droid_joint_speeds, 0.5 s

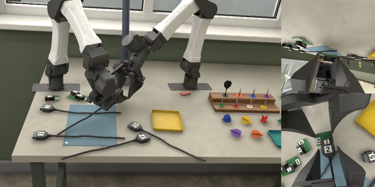R joints 29 13 114 58 63 74, 247 -63 856, -30 35 -89, 73 68 2, 53. L joints 74 -6 139 2 111 19, 201 -26 846, 52 -53 -66, 72 69 1, 54. Camera 1352 -203 1500, -86 18 -49, 16 98 8

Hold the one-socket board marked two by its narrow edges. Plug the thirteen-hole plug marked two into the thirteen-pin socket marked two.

[-0.03, 0.00, -0.07, 0.11, 0.01, -0.05, 0.23, 0.00, 0.02, 0.06, -0.07, -0.01, 0.01, 0.42]
